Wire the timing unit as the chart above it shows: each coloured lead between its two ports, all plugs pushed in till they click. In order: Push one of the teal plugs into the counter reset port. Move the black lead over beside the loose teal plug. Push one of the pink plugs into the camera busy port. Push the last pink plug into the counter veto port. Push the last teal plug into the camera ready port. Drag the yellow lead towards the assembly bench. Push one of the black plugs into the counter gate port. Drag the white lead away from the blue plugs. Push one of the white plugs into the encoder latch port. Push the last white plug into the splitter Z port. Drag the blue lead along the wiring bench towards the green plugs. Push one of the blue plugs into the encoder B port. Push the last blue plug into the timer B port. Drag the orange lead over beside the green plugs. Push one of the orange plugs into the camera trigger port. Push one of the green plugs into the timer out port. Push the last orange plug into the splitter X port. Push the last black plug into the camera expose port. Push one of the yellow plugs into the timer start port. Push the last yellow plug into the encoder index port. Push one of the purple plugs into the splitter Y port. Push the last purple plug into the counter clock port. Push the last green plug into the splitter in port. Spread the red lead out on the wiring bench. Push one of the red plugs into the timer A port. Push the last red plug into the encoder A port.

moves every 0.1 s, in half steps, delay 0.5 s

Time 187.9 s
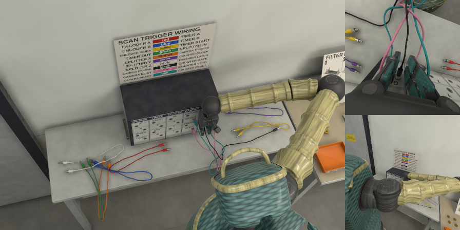C560 R551903460498600504403499476022e669814460

R488434457
R474418448498496499513e482488511
R450418445495476496500e450486535
R427428446493454496500e413482551
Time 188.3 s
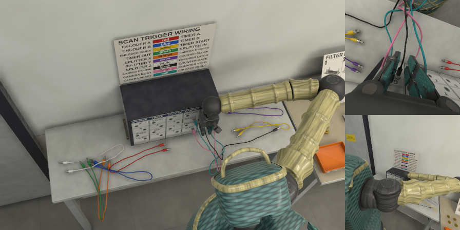C560 R552900459498600504403499476022e670814460

R403446456491440495500e380482564
R388466462492434493500
R380484468492434493500
R380496474494438494500e345490549
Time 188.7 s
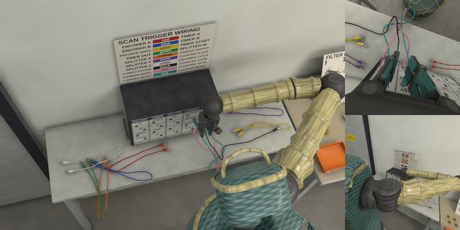C560 R547882447498600503405499469035e666810462

R381502478495440494500e345498536
R381508480496442493500e346502526
R379514484496444493500e347504516
R380518489498444493500e354508506
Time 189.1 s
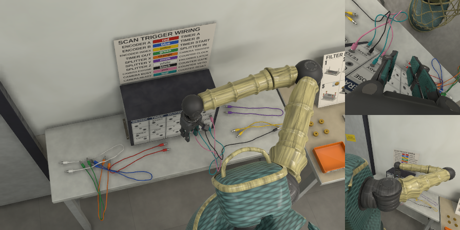C560 R523874439503600497430500428035e636806476

R381522493500444494500e358504499
R384528498500444494500e364510488
R383530506502442494500e372508482
R386540511502442494500e378516475
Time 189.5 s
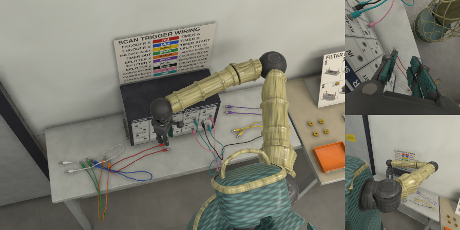C560 R497876435511599496469500405035e601806482

R387540520504444495500e385510471
R396552527504446495500
R401558537506450495500
R409568539505456497500e420534467
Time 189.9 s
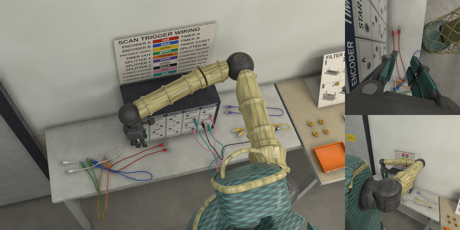C560 R471882435518598502513499401035e570808480

R424578535504474501500e440550471
R444586531e455550476
R466572521503500503500e472542481
R489560509
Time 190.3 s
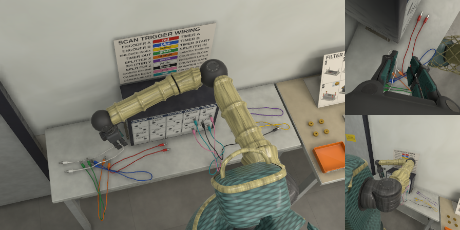C560 R449891439520597509548498412035e551810475

R498532506
R504516501
hold
hold
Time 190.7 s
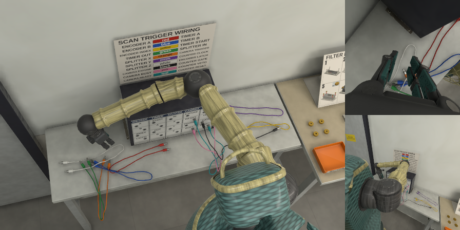C560 R433910446520597514561499421035e534822466

hold
hold
Re492472500
Re483448495
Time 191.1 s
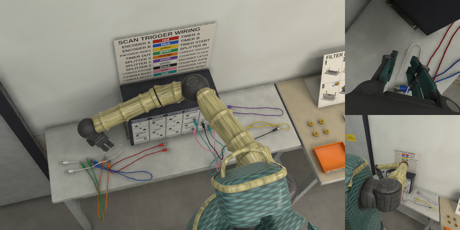C560 R433914447519597515561500421035e534823466

Re479438494
Re476434490
hold
hold
hold
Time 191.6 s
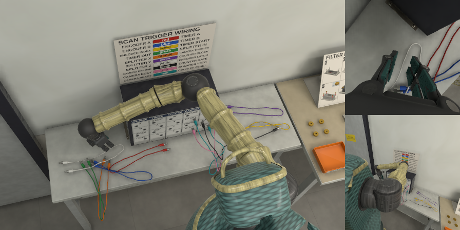C560 R433914447519597515561500421035e533821466

hold
hold
hold
hold
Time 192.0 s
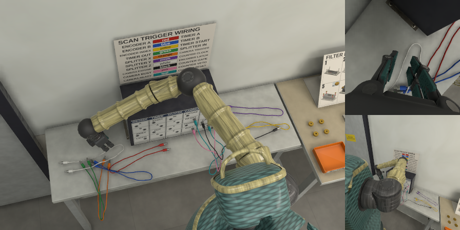C560 R433914447519597515561501421035e529810464

hold
hold
hold
R501500498500498500500
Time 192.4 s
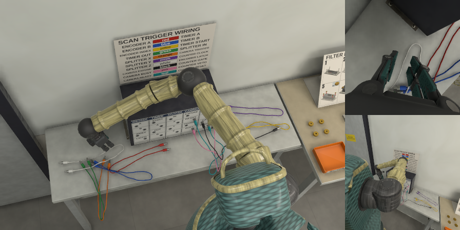C560 R433914447519597515561500421035e529810464

hold
R500500500e443380455
hold
hold
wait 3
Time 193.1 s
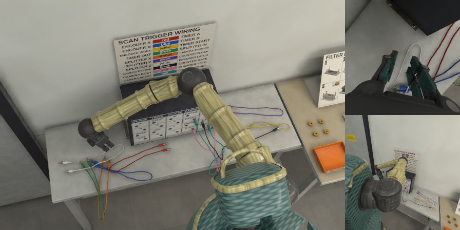C560 R434915446519597515562500421035e525802462

R499502498500502500484
R504516493500504500500
R512534495500504500500
R511540499
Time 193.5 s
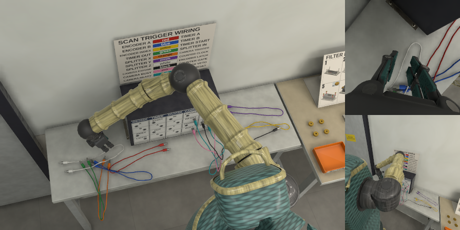C560 R433914446519597515562501421035e522795459

R502534501500502500500
R499524498
R501518498
R500510500
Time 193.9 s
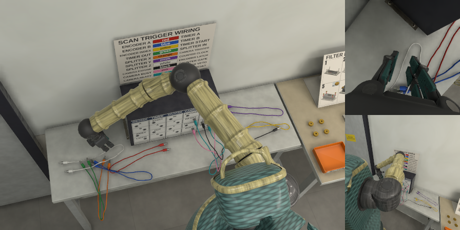C560 R434917446519597515560500420018e522797459

R500506500500500500481
hold
hold
hold
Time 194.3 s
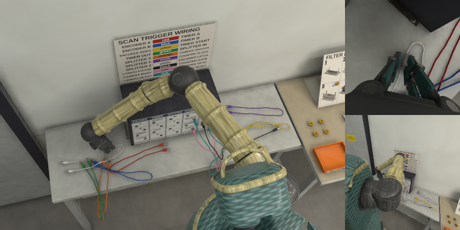C560 R435923446520597514559500419019e520799458

R500502500
R500494500
R500484500
R499466502e509484505
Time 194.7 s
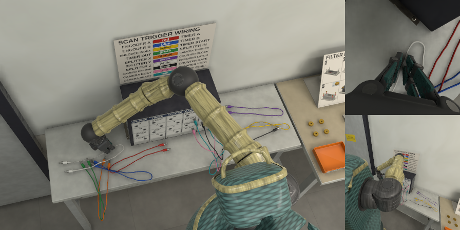C560 R435924446519597514559500419003e520800458

R497446503e513474506
R489420507e512454502
R481398513e513444500
R474388517e509446497
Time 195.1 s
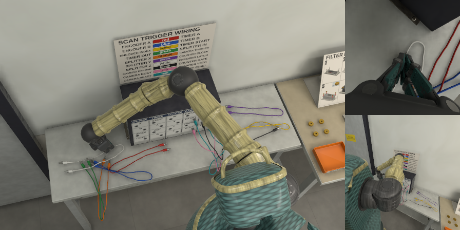C560 R435924446519597514559500419003e520799458

R468386522e505446491
R465386525e502448488
R465386527e498450485
R466386523e498454485
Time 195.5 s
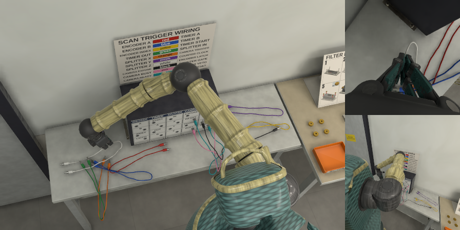C560 R433909448519597515559500419002e523790459

R468384522e499454483
R474382517e499454483
R479380514e501452482
R486380510e503450482
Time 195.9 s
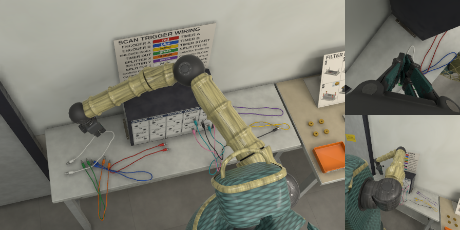C560 R426884453519597514559500419002e524778456

R491380508e506450481
R494382505e506452481
R496388501e504456480
R498412501e503462482
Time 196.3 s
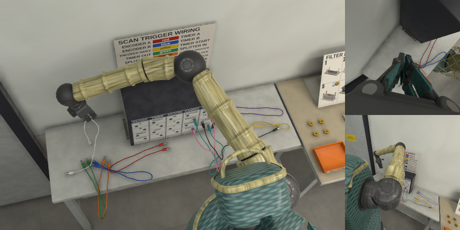C560 R421861457519597514559500419002e524770454

R498440499e500476487
R498470499
hold
R499500502
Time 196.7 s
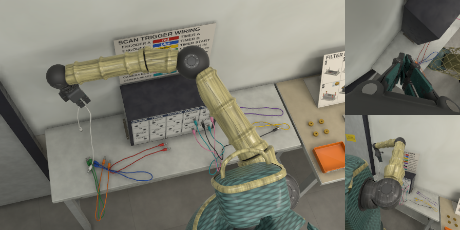C560 R418831458519597514559500419002e526757449

hold
hold
R501500498
hold
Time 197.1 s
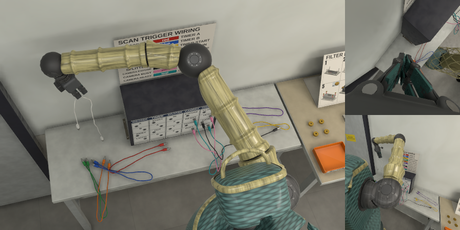C560 R418820458519597514559500419002e526753447

hold
hold
hold
hold
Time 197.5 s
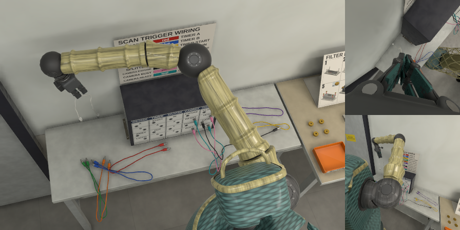C560 R418820459519597514559500419002e526753447

hold
hold
hold
hold
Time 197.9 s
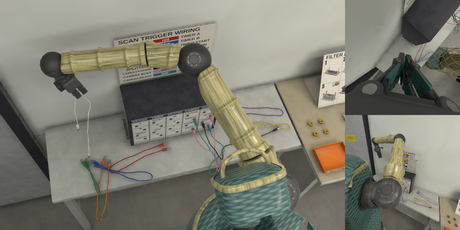C560 R418820459519597514559500419002e526753447

hold
hold
hold
hold
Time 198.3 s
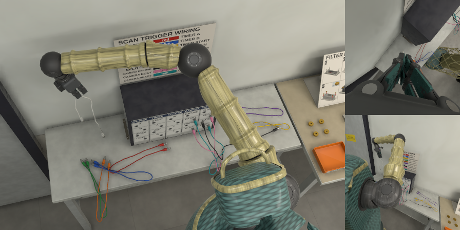C560 R418820459519597514559500419002e526753447

hold
hold
hold
hold
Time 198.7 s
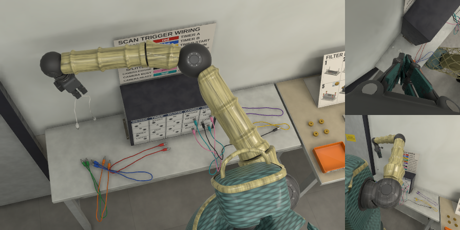C560 R418820459519597514559500419002e526753447

hold
hold
hold
hold
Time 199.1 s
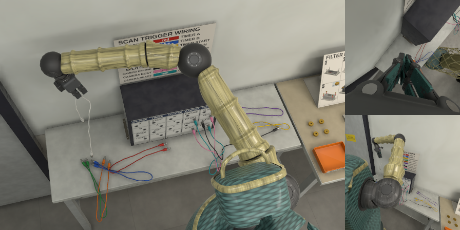C560 R418820459519597514559500419002e526753447

hold
hold
hold
hold
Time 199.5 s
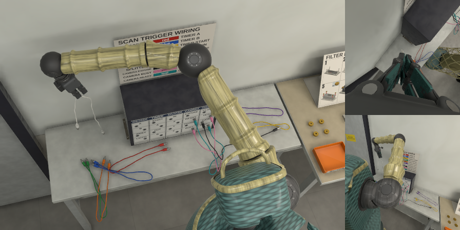C560 R418820459519597514559500419002e526753447

hold
hold
hold
hold
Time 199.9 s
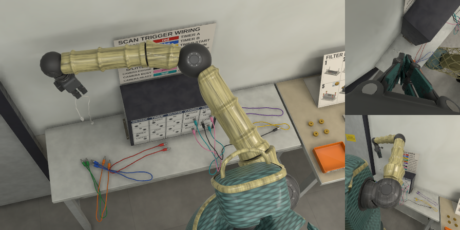C560 R418820459519597514559500419002e526753447

hold
hold
hold
hold
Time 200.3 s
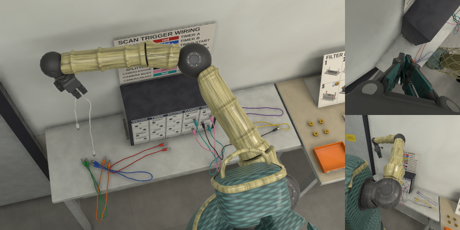C560 R418820459519597514559500419002e526753447

hold
hold
hold
hold
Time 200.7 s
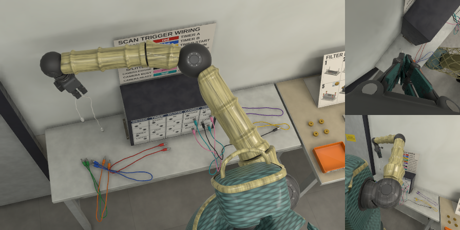C560 R418820459519597514559500419002e526753447

hold
hold
hold
hold
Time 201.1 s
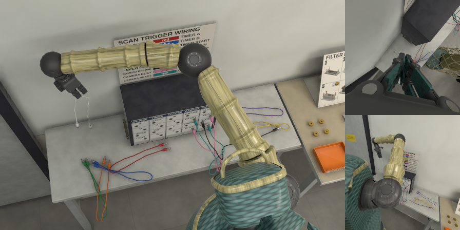C560 R418820459519597514559500419002e526753447

hold
hold
hold
hold
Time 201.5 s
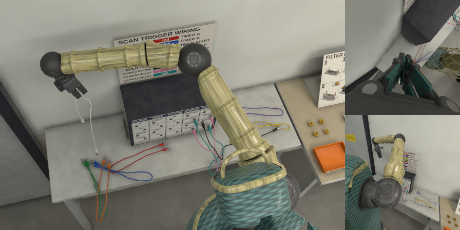C560 R418820459519597514559500419002e526753447

hold
hold
hold
hold
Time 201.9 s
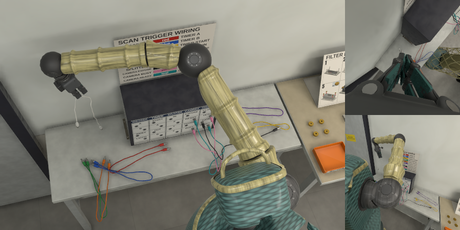C560 R418820459519597514559500419002e526753447

hold
hold
hold
hold
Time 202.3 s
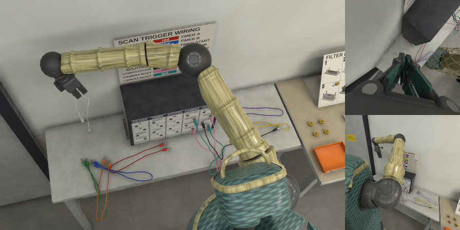C560 R418820459519597514559500419002e526753447

hold
hold
hold
hold
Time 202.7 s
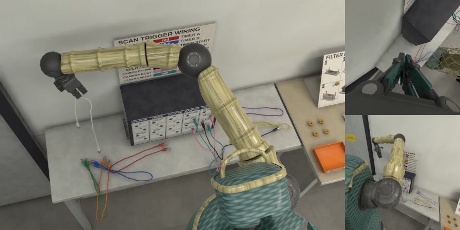C560 R418820459519597514559500419002e526753447

hold
hold
hold
hold
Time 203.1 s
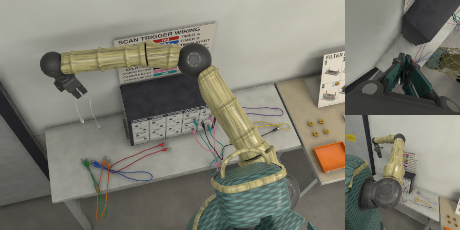C560 R418820459519597514559500419002e526753447

hold
hold
hold
hold
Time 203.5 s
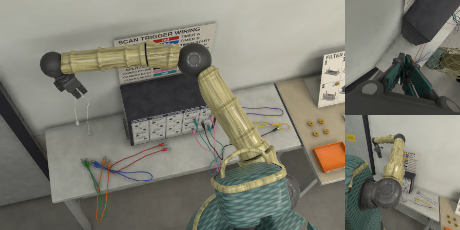C560 R418820459519597514559500419002e526753447

hold
hold
hold
hold
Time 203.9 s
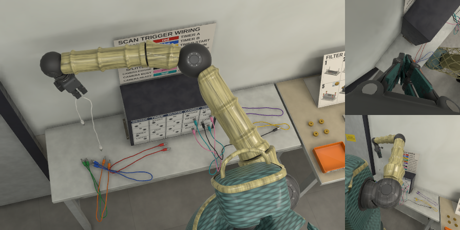C560 R418820459519597514559500419002e526753447

hold
hold
hold
hold
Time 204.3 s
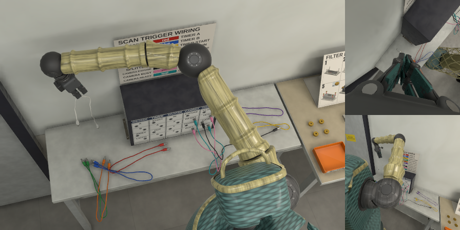C560 R418820459519597514559500419002e526753447

hold
hold
hold
hold
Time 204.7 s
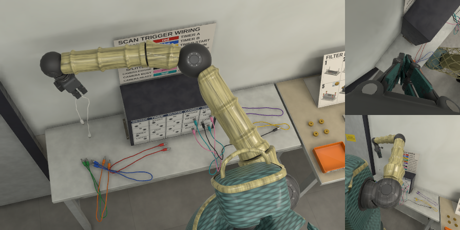C560 R418820459519597514559500419002e526753447

hold
hold
hold
hold
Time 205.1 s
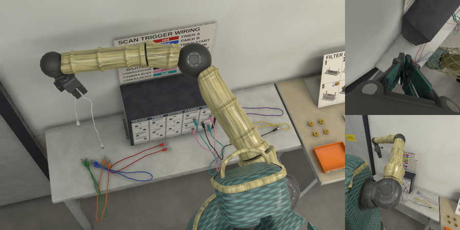C560 R418820459519597514559500419002e526753447

hold
hold
hold
hold
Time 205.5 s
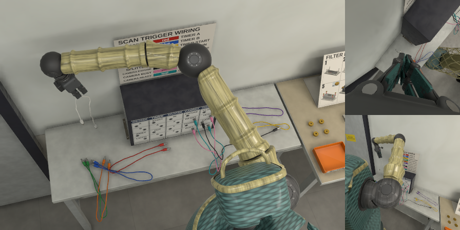C560 R418820459519597514559500419002e526753447

hold
hold
hold
hold
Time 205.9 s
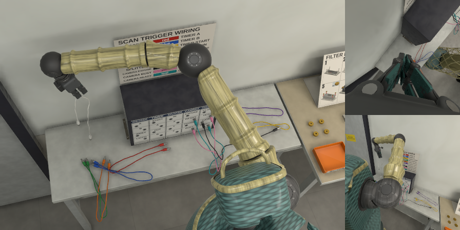C560 R418820459519597514559500419002e526753447

hold
hold
hold
hold
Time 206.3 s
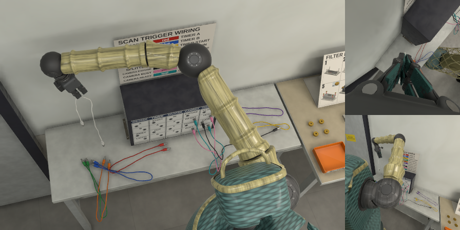C560 R418820459519597514559500419002e526753447

hold
hold
hold
hold
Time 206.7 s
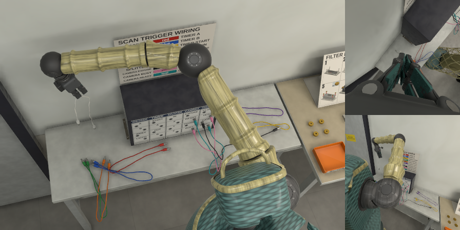C560 R418820459519597514559500419002e526753447

hold
hold
hold
hold
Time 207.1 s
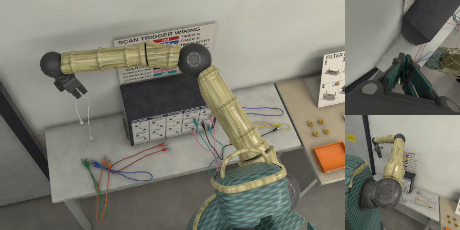C560 R418820459519597514559500419002e526753447

hold
hold
hold
hold
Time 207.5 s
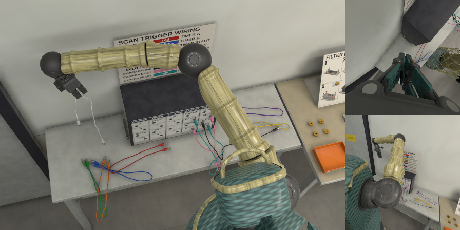C560 R418820459519597514559500419002e526753447

hold
hold
hold
hold
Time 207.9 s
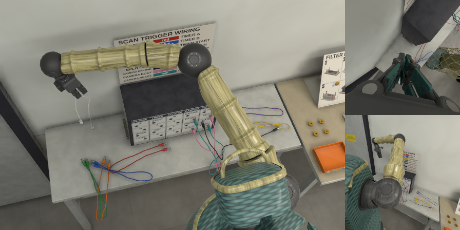C560 R418820459519597514559500419002e526753447

hold
hold
hold
hold
